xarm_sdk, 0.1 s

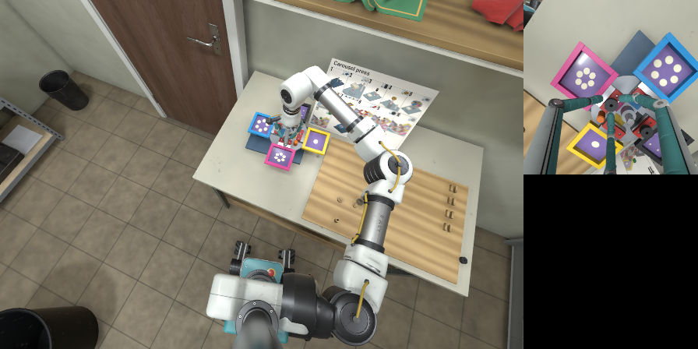R 636 -19 107, 0 0 -100, 100 -1 0, 35, tips 0 -24 200, 21 12 200, -21 12 200. Base. Camera 138 4 958, 35 6 -93, 16 -99 0
arm.set_servo_cartesian([636.1, -18.5, 107.2, -179.8, 0.2, 89.5])
arm.set_gripper_position(170)
arm.move_thumb(0.0, -23.6, 199.6)
arm.move_index(21.0, 11.8, 200.0)
arm.move_middle(-20.8, 12.1, 199.7)
base.move(0.0, 0.0, 0.0)

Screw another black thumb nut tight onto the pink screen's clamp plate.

arm.set_servo_cartesian([636.1, -18.6, 105.1, -179.8, 0.2, 126.5])
arm.set_gripper_position(168)
arm.move_index(20.9, 11.8, 200.0)
arm.move_middle(-20.6, 12.1, 199.8)
